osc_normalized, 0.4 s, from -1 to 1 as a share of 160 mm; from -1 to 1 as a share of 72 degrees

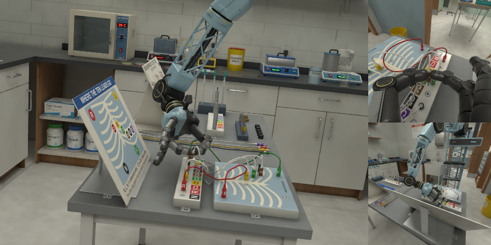R 677 -116 899, -20 87 -45, 97 23 2, 3, tips 0 -15 158, 30 96 175, 0 11 161, -30 102 174. Camera 909 1137 1298, -15 -96 -24, -99 13 9

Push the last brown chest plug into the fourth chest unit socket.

[0.016, -0.041, -0.167, 0.000, 0.000, 0.000, 1.00, 0.000, 0.000, 0.000, 0.000, 0.000, 0.000, 0.000, 0.000, 0.000, 0.000, 0.000, 0.000]
